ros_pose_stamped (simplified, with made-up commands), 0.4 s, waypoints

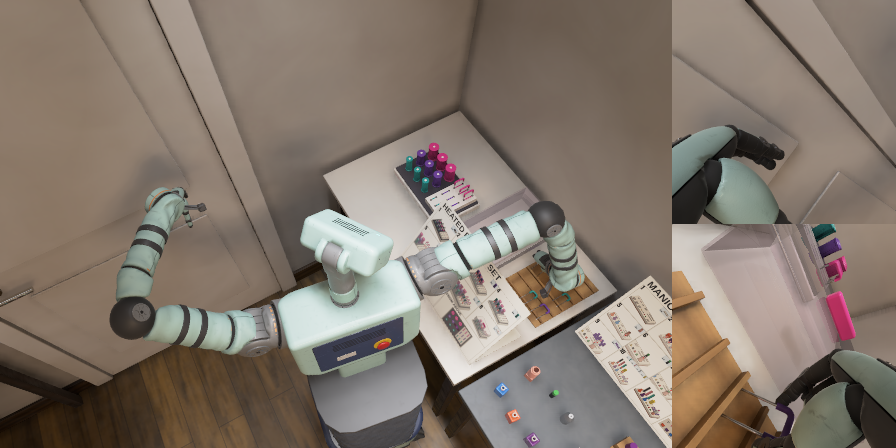R 66 -665 44, 7 -34 -94, 99 15 2, 19, tips 12 18 105, 13 61 105, 5 38 54. L 440 330 414, 0 0 -100, -100 0 0, 81, tips 13 10 103, 18 -89 104, 3 -90 105. Base. Camera -431 72 1617, 49 -9 -87, -32 -95 -8
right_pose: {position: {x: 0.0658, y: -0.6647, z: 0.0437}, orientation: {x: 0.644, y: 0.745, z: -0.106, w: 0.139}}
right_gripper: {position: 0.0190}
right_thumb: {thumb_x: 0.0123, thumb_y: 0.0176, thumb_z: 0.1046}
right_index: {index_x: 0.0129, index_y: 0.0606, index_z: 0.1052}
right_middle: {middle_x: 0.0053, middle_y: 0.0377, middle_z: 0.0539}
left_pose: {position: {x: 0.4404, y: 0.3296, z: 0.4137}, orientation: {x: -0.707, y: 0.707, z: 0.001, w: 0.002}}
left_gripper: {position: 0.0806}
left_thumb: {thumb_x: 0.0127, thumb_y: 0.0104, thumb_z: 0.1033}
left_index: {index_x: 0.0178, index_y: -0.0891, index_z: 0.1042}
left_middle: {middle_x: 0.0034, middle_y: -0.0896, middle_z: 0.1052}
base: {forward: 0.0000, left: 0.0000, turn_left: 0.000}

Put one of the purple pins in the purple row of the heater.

right_pose: {position: {x: 0.0634, y: -0.6477, z: 0.0577}, orientation: {x: 0.644, y: 0.745, z: -0.105, w: 0.138}}
right_gripper: {position: 0.0021}
right_thumb: {thumb_x: 0.0134, thumb_y: 0.0238, thumb_z: 0.1037}
right_index: {index_x: 0.0132, index_y: 0.0533, index_z: 0.1042}
right_middle: {middle_x: 0.0053, middle_y: 0.0372, middle_z: 0.0546}
left_pose: {position: {x: 0.4404, y: 0.3300, z: 0.4136}, orientation: {x: -0.707, y: 0.707, z: 0.001, w: 0.001}}
